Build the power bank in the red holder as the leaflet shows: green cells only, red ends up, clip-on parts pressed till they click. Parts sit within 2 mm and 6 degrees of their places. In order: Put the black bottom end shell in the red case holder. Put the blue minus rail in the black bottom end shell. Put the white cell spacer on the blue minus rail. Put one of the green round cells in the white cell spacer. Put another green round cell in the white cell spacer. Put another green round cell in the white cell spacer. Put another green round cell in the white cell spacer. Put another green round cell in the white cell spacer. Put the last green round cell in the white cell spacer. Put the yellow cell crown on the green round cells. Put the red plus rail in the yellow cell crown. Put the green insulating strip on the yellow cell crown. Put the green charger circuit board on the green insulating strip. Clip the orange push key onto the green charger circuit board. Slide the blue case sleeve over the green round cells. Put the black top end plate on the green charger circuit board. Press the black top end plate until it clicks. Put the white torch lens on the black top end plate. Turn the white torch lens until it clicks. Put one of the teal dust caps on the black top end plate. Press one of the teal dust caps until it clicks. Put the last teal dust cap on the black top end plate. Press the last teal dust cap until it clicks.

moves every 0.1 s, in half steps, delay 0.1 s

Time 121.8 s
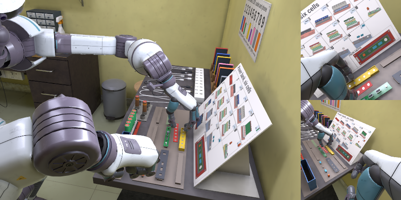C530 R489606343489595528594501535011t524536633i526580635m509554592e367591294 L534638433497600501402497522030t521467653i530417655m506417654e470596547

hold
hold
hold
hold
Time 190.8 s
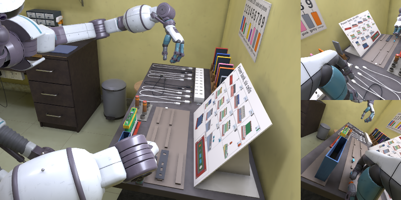C530 R498645378505599512530487594000t524544633i527574635m509554593e389606304 L527607540478595479427499568030t521467653i530416655m506417654e423590612

Rt500503500i500496500
Ri500495500
Rt500499500i500499500
Rt501502498i501498498m500500498
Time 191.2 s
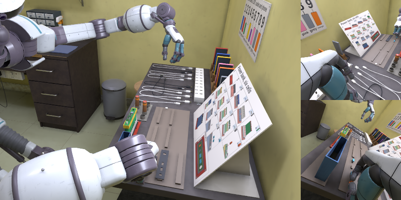C530 R498645378505599512530487594000t524546634i527571636m509554593e389606304 L527607540478595479427499568030t521467653i530416655m506417654e423590612

Rt501506496i501495496m500499496
Rt502509495i502492496
Ri501493497m500500496
Rt501509496i501492497m500500496
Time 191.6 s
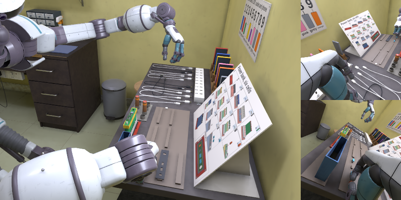C530 R498645378505599512530487594000t524546633i528570634m509553589e389606304 L527607540478595479427499568030t521467653i530416655m506417654e423590612

Rm500500496
Rm500500496
Rm500500496
R500498500
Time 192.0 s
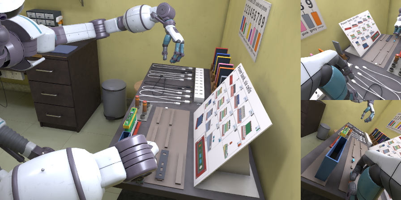C530 R498645378505599512530487594000t524546633i527570635m509554584e389606304 L527607540478595479427499568030t521467653i530416655m506417654e423590612

R501484502m500500497e502488499
R501470502e503482498
R501462504m500501498
R497464507
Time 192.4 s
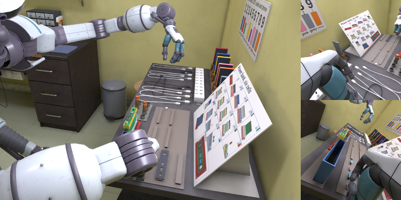C530 R499641378505599512530487594000t524546633i527570635m509554580e389604304 L527608540478595479427499568030t521467653i530416655m506417654e423590612

R498462511m500502498
R497464517
R497470524501502502500
R497474527501506502500
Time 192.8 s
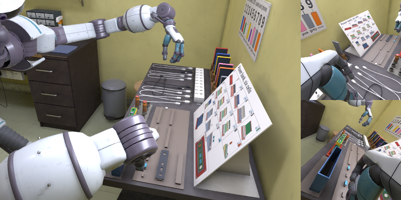C530 R498633381505599512530487594000t524546633i527570635m509556578e390602304 L527607540478595479427499568030t521467653i530416655m506417654e423590612

R495480528500520500500
R493484532500538500500e474478484
R489484547500552500500
R486482564500558500500
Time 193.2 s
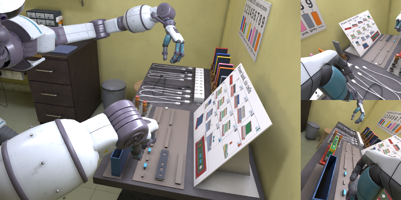C530 R497629387506599511548487587000t524546633i527570635m509556578e389599303 L527608540478595479427499568030t521467653i530416655m506417654e423590612

R483484577498558501500
R484484582500556500500
R484484582500556500500
R484482582500558500500
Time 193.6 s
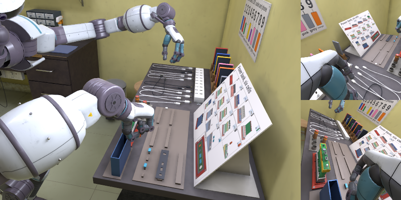C530 R494626403508599507579489560000t524546633i527570635m509556578e389594303 L527608540478595478427499568030t521467653i530416655m506417654e423590612

R483484587498558501500
R484482592497562500500
R485482594497564500500
R485480594497564500500
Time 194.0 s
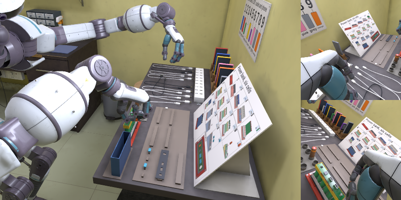C530 R490622421510599503597490520000t524546633i527570635m509556578e403592311 L527607540478595479427499568030t521467653i530416655m506417654e423590612

R486482588497562500500
R487488572496560501500e605472605
R490498556496550501500e581462592
R494510543496530501500e554466567
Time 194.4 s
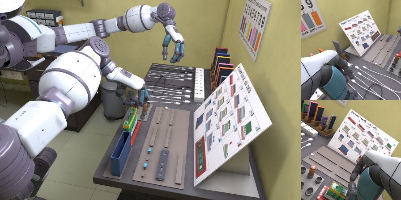C530 R487619437510600499597490477000t524546633i527570635m509556578e426588331 L527608540478595479427499568030t521467653i530416655m506417654e423590612

R495524531497512502500e529470538
R496534515498504501500e511478516
R499528506e503492505
R500516503
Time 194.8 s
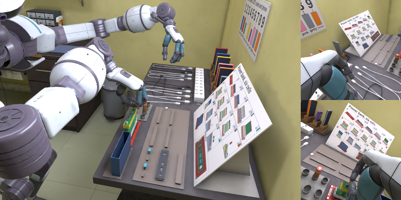C530 R486624443509600497594490468000t524546633i527570635m509556578e433582340 L527607540478595479427499568030t521467653i530416655m506417654e423590612

R500504500
hold
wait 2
R500502500
R500504503
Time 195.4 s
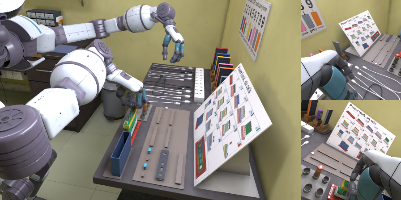C530 R486625443509600497594490468000t524546633i527570635m509556578e433583340 L527607540478595479427499568030t521467653i530416655m506417654e423590612

hold
hold
hold
R499506498
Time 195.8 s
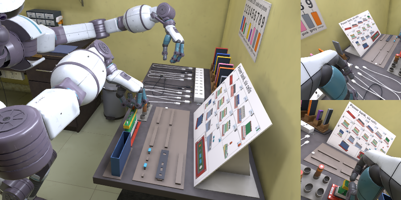C530 R486626443509600497594490468000t524546633i527570635m509556578e433583341 L527607540478595479427499568030t521467653i530416655m506417654e423590612

R499510498t502510496i502491496
R500514500
R500516500
hold
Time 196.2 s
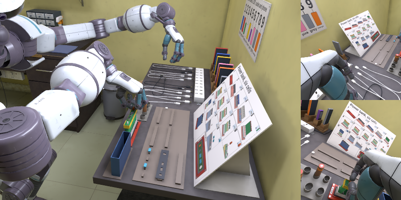C530 R486627443509600497594490468000t524547633i528570635m509556578e433584340 L527607540478595479427499568030t521467653i530416655m506417654e423590612

hold
hold
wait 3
R500508500
R500502500
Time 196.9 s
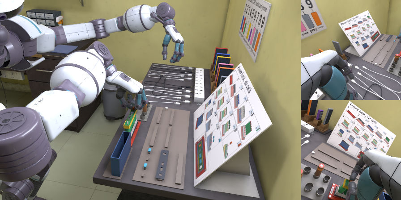C530 R486627443510600497594490468000t524547633i528570635m509556578e433584340 L527607540478595479427499568030t521467653i530416655m506417654e423590612

hold
Rt501507497i501493496
R500502500t500502499i500498499
Rt500500499i500501500
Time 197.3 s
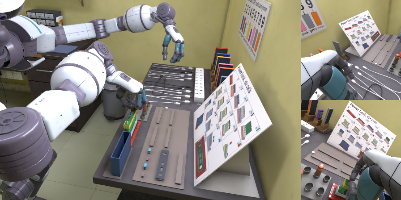C530 R486627443509600497594490468000t524547633i528570635m509556578e433584340 L527607540478595479427499568030t521467653i530416655m506417654e423590612

Rt500499500
Rt500499500i500501500
Rt500499500i500501500
Rt500496500i500503500
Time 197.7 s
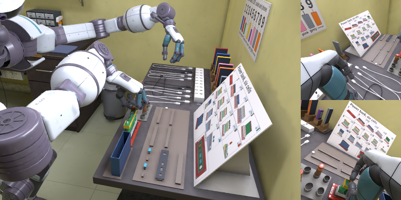C530 R486627443509600497594490468000t524546633i528572636m509556578e433584340 L527607540478595479427499568030t521467653i530416655m506417654e423590612

Ri500503500
Rm500500502
Ri499501500m500499507
Rm500498509
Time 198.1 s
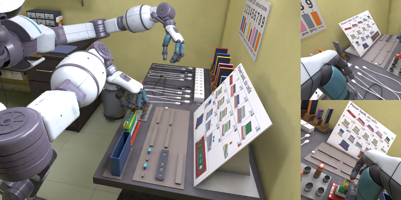C530 R486627443509600497594490468003t524542633i528575636m509556580e433584340 L527607540478595479427499568030t521467653i530416655m506417654e423590612

Rm500499509
Rm500500507
hold
Rm500500503
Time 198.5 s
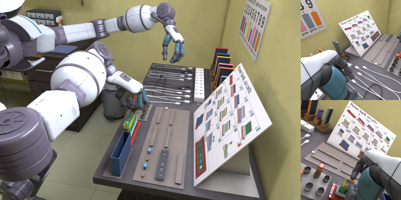C530 R486627443509600497594490468003t524542633i527575636m509554591e433584340 L527607540478595479427499568030t521467653i530416655m506417654e423590612

R500496500 L499500496t500502500i500499500m500498500
R500480497 L494502480500498500500t500504500i500497500m500496500
R500464490t500498501i499502500e493476490 L486504459502496499500
R501462463504494502500t500495501i499505500e469480458 L476506434503492498500
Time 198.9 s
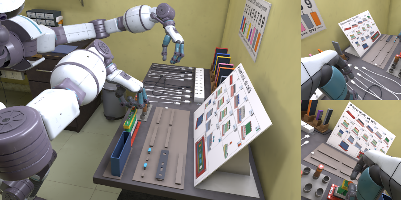C530 R486624443509600497594491468003t524542633i527575636m509554593e433583340 L527608537478595478426499568035t521470653i530414655m506414654e423590612

R500468434507486503500t500494500i499505500e439492423 L468504412504490495500
R501478407509482503500e414506401 L464506399505490497500
R503482396511480502500e397512394 L465506393505490497500
R502484391511478502500e388514398 L466510395505488497500
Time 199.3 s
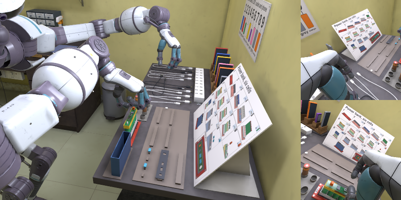C530 R486618428507600502597493477011t524536633i526580636m509554593e423581327 L520609518482596481422498562038t521471653i530413655m506413654e424590611

R502484391511478505500e386512409 L465508397505488497500e525496483
R503484393511478505500e386508421 L462508397504490495500
R503484393511480502500 L465506397504490495500
R502486391511480502500 L464510396505490497500
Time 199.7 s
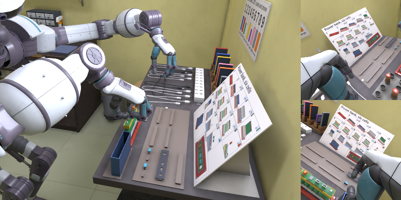C530 R487615406504599510600497493011t524536633i526580636m509554593e400583308 L513611497487598483417499556038t521471653i530413655m506413654e429590607

R504486390512480504500 L464510396505488497500
R505486392512480504500 L465508397505488497500
R503484393511480502500e422500469 L465508397505490497500e558498440
R503484393509480503500e432498476 L464508396507490495500e562494432
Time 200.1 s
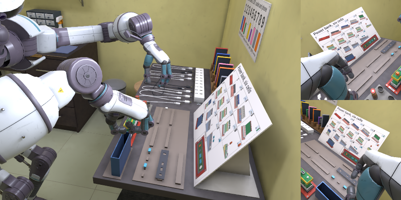C530 R487611384500598518600499508011t524536633i526580636m509554593e380585298 L506613475491598485412499548038t521471653i530413655m506413654e440591598

R503484393509480503500e446502482 L464508396507490495500e562496425
R505486394512480504500e458504488 L466508395505488497500e564496417
R505488394511480505500e467504491 L467510396505488497500e562496411
R505486399509480503500 L464508396507490495500e561494402
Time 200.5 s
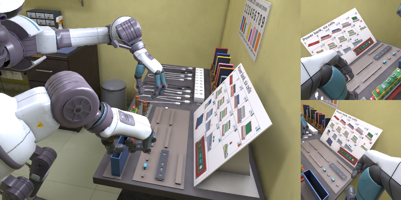C530 R488608362494597525597500523011t524536633i526580636m509554593e368585294 L499615453494599489409499541038t521471653i530413655m506413654e453590582

R504486407508482501500 L464508396507490495500e557492397
R503490430506486501500 L464510396505490497500e552490389
R501494453504490502500 L465508397505488497500e547488385
R502498479 L465508397507488495500e543488383
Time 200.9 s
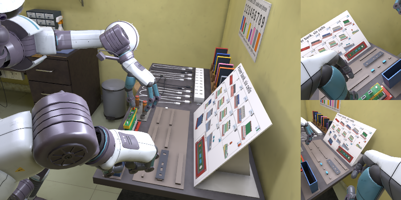C530 R488605345490595529594500535011t524536633i526580636m509554593e365586293 L492616431497600493406500533038t521471653i530413655m506413654e465588560

L464510396507490495500e536488377
R500500500 L464508396505490494500e528486376
L464508396504490495500e520486374
L466508402505488497500
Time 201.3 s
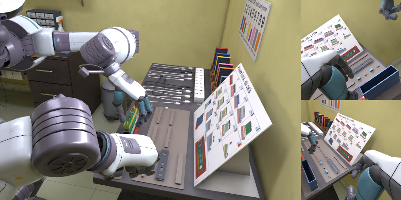C530 R488605343489595529593500536011t524536633i526580636m509554593e365586293 L485618409501600497403502526038t521471653i530413655m506413654e473585534

L470510411505490497500
L479516439502494496500
L488522469500498497500
L497516492
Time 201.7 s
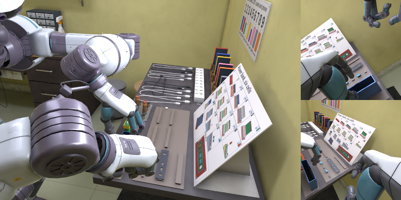C530 R488606343489595529593500536011t524536633i526580636m509554593e365586293 L480621393503600500402503520038t521471653i530413655m506413654e475584512

L500506500500500500500
hold
hold
hold
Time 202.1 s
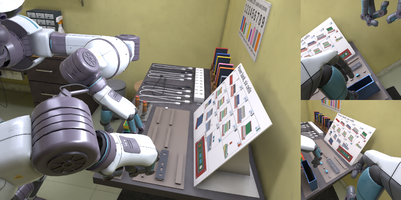C530 R488605343489595529593500536011t524536633i526580636m509554593e365586293 L480622393503600500402503519038t521471653i530413655m506413654e475586510

hold
L498514501e500502500
L499530498e500510500
L499536498e501516504
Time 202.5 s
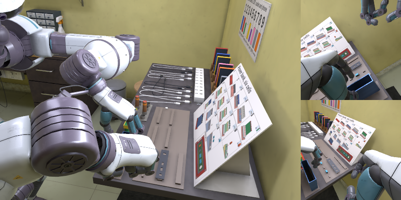C530 R488605343489595529593500536011t524536633i526580636m509554593e365586293 L479624393503600500402503520038t521471653i530413655m506413654e475586510

L500530500
L500518500
L500506500
hold
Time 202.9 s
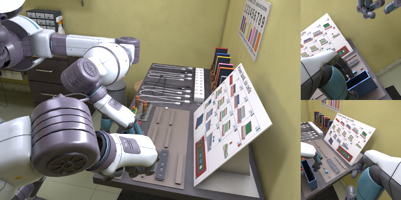C530 R488605343489595529593500536011t524536633i526580636m509554593e365586293 L479630393503600500402503520038t521471653i530413655m506413654e475589511

Lt500497500i500503500m500501500
Lt500494500i500506500m500505500
hold
Lt500495500i500506500m500505500
Lt500496500i500506500m500505500
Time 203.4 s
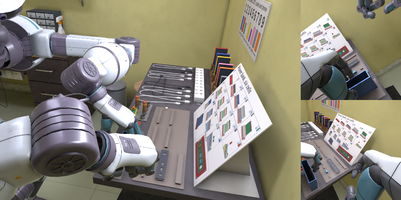C530 R488605343489595529593500536011t524536633i526580636m509554593e365586293 L479630393503600500402503520028t521466653i530419655m506417654e475589511

Lt500501500i500501500m500505500
Lm500505500
Lt501488497i499509497m500502499
Lt502476493i499516495m500504497
